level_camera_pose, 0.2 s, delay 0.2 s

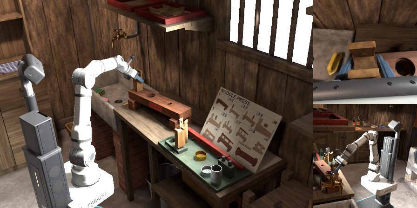R -164 937 2122, 49 74 46, 68 0 -73, 52. Camera 1129, -2 47 88, 100 5 0
R459734781549574546568500427052

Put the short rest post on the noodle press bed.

R457731779549574546568500427052
